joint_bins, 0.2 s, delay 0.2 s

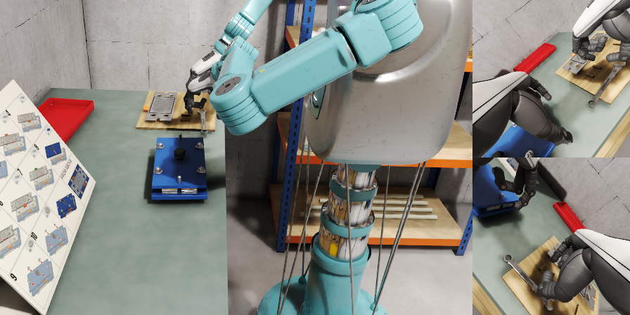R joints 90 57 -118 119 32 -43 70, 445 -216 100, 0 0 -100, 93 36 0, 11, tips 17 29 106, 18 65 107, 6 44 74. L joints 60 11 -85 104 21 -81 86, 421 -72 110, -2 -17 -98, -99 14 0, 47, tips 15 -3 126, 15 -86 122, 6 -44 74. Torso joints 376. Base. Camera 233 1105 635, 7 -87 -49, -99 -11 5

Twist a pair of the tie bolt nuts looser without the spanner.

124 106 133 132 124 97 158 24 128 127 129 128 130 129 128 128 129 135 151 125 142 143 149 98 78 128 121 119 129 134 128 128 128 128 128 128 128 128
